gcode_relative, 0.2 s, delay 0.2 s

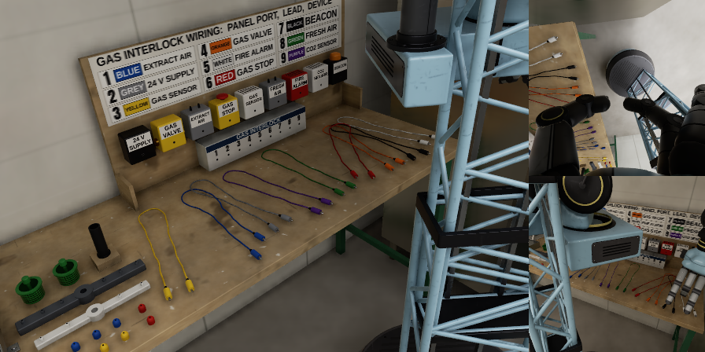R 378 -163 295, -11 5 -99, -88 -47 8, 20, tips 0 -23 158, 30 124 157, 0 20 160, -30 124 157. Base. Camera -761 431 757, 85 4 -53, -1 -100 -9

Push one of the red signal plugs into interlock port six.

G91 G1 X0.0 Y0.0 Z0.0 A0.0 B0.0 C0.0 S19.3
M100 (base) -0.1 0.0 6.8
